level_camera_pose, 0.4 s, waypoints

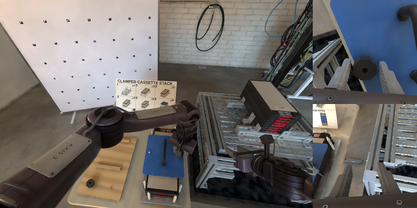R 314 505 278, -10 65 76, 99 0 13, 41. L 119 638 337, 0 100 0, -87 0 50, 45. Base. Camera 721, 0 67 74, 100 0 0
R579626320490565576599500513041 L530659334500600500413500550045 B500500500

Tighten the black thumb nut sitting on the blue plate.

L530659334499600500409499541008
